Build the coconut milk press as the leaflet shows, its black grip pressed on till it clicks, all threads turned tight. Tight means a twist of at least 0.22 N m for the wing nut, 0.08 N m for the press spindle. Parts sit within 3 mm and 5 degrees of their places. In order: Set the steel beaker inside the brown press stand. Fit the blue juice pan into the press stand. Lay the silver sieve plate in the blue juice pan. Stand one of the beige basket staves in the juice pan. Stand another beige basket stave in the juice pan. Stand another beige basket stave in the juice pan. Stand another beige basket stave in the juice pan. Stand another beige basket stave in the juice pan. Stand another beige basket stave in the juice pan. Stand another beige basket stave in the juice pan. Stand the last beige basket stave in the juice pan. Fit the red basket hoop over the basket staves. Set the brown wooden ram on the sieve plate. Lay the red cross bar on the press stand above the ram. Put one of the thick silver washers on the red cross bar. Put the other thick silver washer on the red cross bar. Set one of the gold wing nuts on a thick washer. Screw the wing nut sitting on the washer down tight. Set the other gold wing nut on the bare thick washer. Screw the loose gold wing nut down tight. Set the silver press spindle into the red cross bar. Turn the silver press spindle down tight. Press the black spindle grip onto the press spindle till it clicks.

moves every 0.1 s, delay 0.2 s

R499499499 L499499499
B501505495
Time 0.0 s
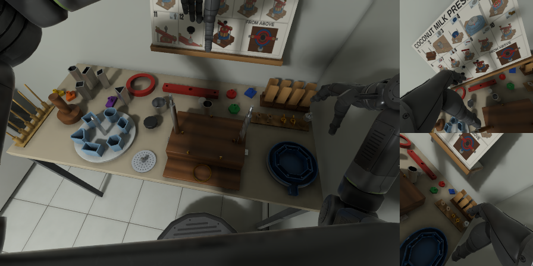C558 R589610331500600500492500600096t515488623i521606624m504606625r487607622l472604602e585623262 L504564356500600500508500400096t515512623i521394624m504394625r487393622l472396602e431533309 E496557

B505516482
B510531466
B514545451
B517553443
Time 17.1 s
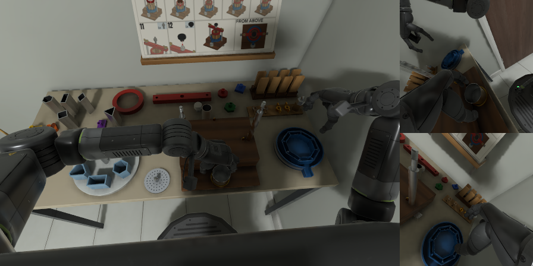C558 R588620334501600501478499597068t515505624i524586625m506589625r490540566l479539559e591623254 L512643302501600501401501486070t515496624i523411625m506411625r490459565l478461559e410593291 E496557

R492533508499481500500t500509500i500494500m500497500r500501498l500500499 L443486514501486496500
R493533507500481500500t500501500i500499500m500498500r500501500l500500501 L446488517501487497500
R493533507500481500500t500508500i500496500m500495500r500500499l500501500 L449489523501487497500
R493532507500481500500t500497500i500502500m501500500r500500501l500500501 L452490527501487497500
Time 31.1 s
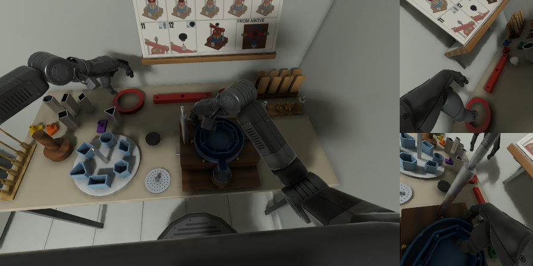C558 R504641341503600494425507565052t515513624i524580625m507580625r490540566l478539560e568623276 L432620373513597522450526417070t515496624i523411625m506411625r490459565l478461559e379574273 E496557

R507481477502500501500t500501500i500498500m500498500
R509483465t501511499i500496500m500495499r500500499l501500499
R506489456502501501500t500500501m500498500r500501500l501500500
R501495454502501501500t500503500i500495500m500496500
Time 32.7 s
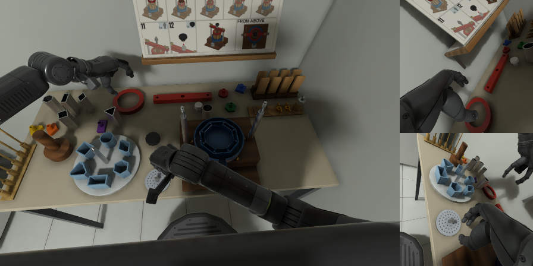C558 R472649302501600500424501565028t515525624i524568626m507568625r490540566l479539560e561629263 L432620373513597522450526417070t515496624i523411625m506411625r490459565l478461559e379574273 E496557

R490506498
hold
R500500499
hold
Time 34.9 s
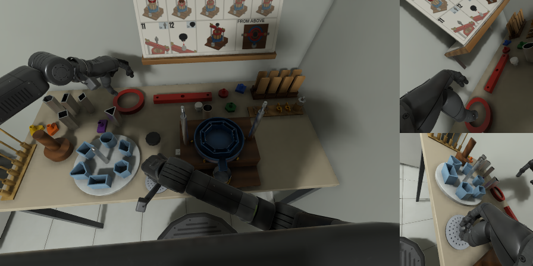C558 R464660300500600500424500565009t515532625i525556627m507557626r490540566l479539560e556630260 L433620373513597522450526417070t515496624i523411625m506411625r490459565l478461559e380574273 E496557

Rt501507498i499495499m500499499
Rt502513497i499493498m499498498r500500498l500500498
Rt502515496i499492497r500500497l501500497
Ri498492497m500497498
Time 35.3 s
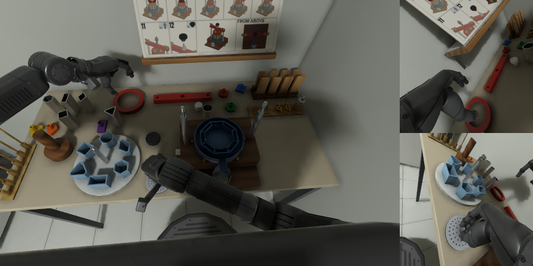C558 R464660300500600500424500565007t514532625i524555626m507554626r490540566l479539560e556630260 L433620373513597522450526417070t515496624i523411625m506411625r490459565l478461559e380574273 E496557

Rt502512497m500497498r500500497l501501497
Rr500500497
Rl500500498
Ri497491497r500500497l500500498
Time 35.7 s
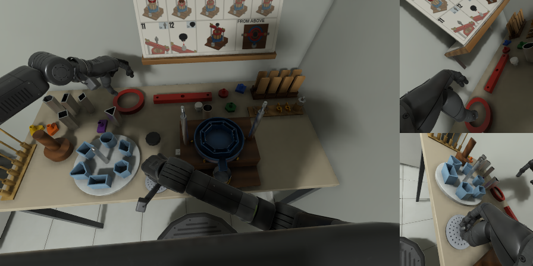C558 R464660300500600500424500565005t514535624i525555626m506554625r490540563l479540556e556630260 L433620373513597522450526417070t515496624i523411625m506411625r490459565l478461559e380574273 E496557

R501495500
R501487500r500501497l500501498
R501476500
R500467499m500497499r500501498l500501498
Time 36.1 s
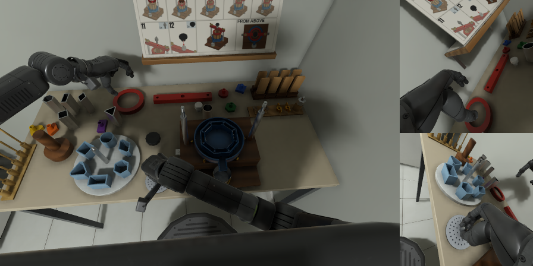C558 R464659300500600500424500565005t514535625i524555627m506554625r490540559l479540554e556630260 L433620373513597522450526417070t515496624i523411625m506411625r490459565l478461559e380574273 E496557

R505463500500501500500
R514464503t503513496i498489496m500496498r500501498l500501498
R526466506500502501500t503515496m500495498
R538468508t503516495i497488495r499501499
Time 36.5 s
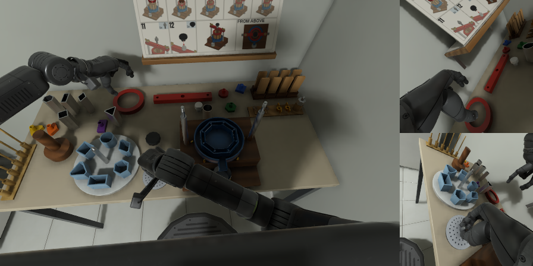C558 R465647300500600500424500565005t514535625i524555627m506554625r490541557l478541552e554629262 L433620373513597522450526417070t515496624i523411625m506411625r490459565l478461559e380574273 E496557

R546470511500502501500r499502499e534493517
R551473513500502500500t504515495m499495497e543488523
R551478517500502500500r500501500e544487519
R549482521500502500500
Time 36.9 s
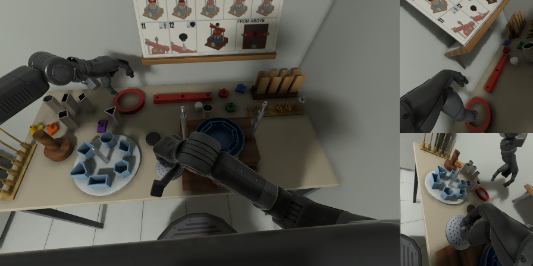C558 R480635304499600501426498567004t513535625i525555626m506554625r490543556l478542551e561628266 L433620373513597522450526417070t515496624i523411625m506411625r490459565l478461559e380574273 E496557

R548485527500502500500
R546488532499502500500
R544492535499502500500
R540496536500502501500
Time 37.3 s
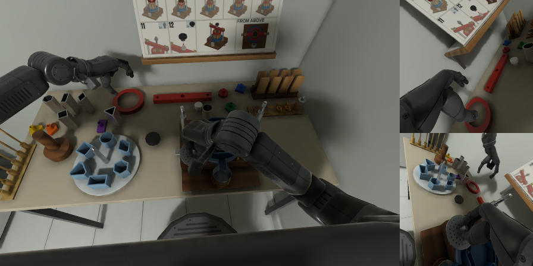C558 R499628313498600501428498569004t513535625i525555626m506553624r490543556l478542551e578623271 L432620373513597522450526417070t515496624i523411625m506411625r490459565l478461559e379574273 E496557

R534500532500502500500
R527505526500502500500
R518509516
R509513508
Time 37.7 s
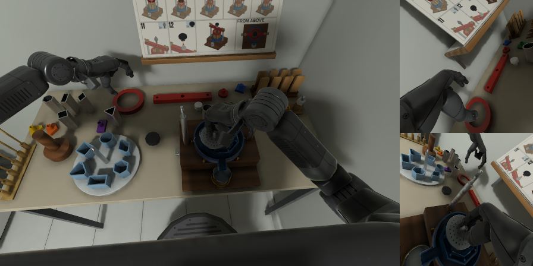C558 R514627327498600500430499571004t513535625i525555626m506553624r490543556l478542551e589617273 L432620373513597522450526417070t515496624i523411625m506411625r490459565l478461559e379574273 E496557

R503511501
hold
Rt505515495i497487495m500496499
hold
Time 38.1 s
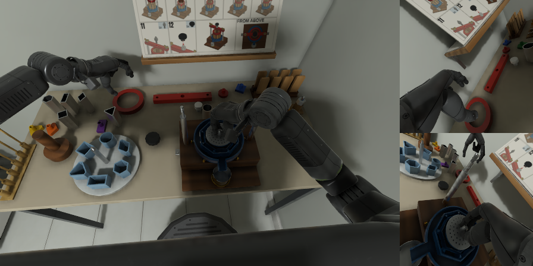C558 R517632330498600500430499571004t513535625i525555626m506553624r490543556l478542551e592616271 L432620373513597522450526417070t515496624i523411625m506411625r490459565l478461559e379574273 E496557

hold
hold
hold
R500499500
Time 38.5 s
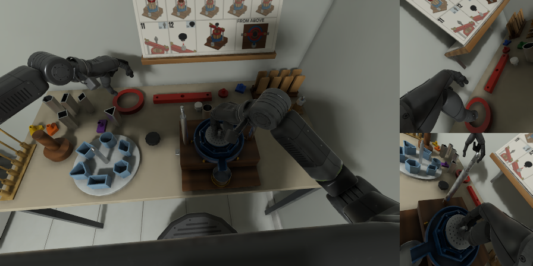C558 R517632330498600500430499571003t514536624i526554626m506553625r490543556l478542551e592616271 L432620373513597522450526417070t515496624i523411625m506411625r490459565l478461559e379574273 E496557

hold
Rt505514495i495486494m500497498
hold
hold
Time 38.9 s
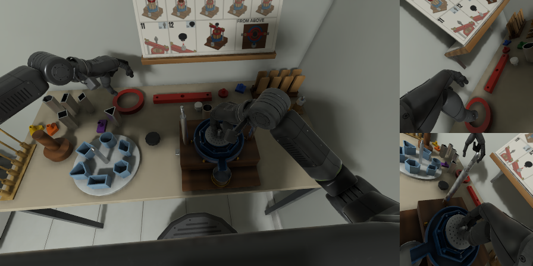C558 R517632330498600500430499571002t514536624i526554626m506553625r490543556l478542551e592616271 L432620373513597522450526417070t515496624i523411625m506411625r490459565l478461559e379574273 E496557

R501499499500500501500
R501500499
R502502499501500501500
R502503498501500501500t506515495i494486494m500498499
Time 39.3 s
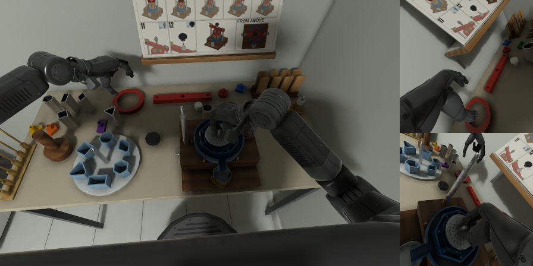C558 R517632330497600500430498571002t514536624i526554626m506552624r490543556l478542551e592616271 L432620373513597522450526417070t515496624i523411625m506411625r490459565l478461559e379574273 E496557

R502504498
R501504499
R500505499i496486494m501499499
R500505499
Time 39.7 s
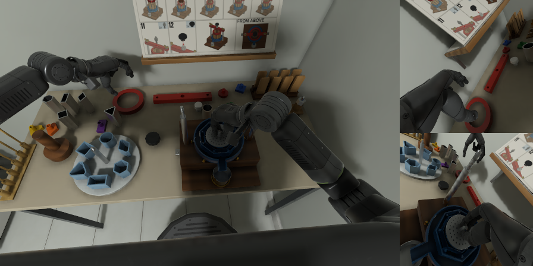C558 R517634330496600501430497571003t514536624i524555626m506552624r490543556l478542551e593617269 L432620373513597522450526417070t515496624i523411625m506411625r490459565l478461559e379574273 E496557

R500505499
R501505499
R501504499
R501504499t503514495m500499500
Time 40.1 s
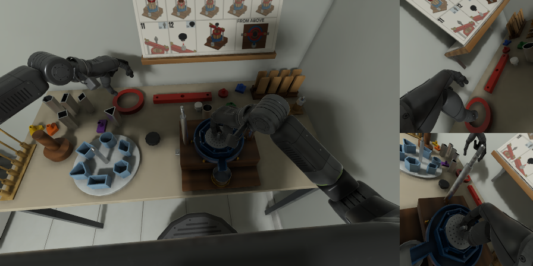C558 R517636330496600501430497571003t516536624i524556627m506552624r490543556l478542551e593617268 L432620373513597522450526417070t515496624i523411625m506411625r490459565l478461559e379574273 E496557

R500505499
R500505499
R501504499
R501504499
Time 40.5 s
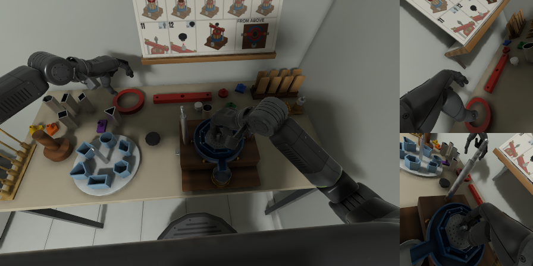C558 R517638330496600501430497571003t516536624i524557627m506552624r490543556l478542551e593618267 L432620373513597522450526417070t515496624i523411625m506411625r490459565l478461559e379574273 E496557

R501505499
R500505499
R501503499
R501501499t502514495m500501500
